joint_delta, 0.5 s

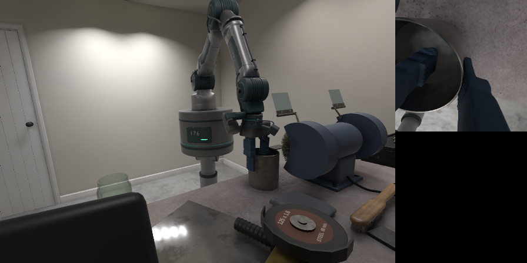R joints -31 52 96 0 32 167, 526 302 76, 0 0 -100, 70 -71 0, 35. Torso joints 386. Camera 1130 323 314, -93 -31 -19, -31 95 -6

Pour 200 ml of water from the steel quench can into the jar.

R500500499500502500465
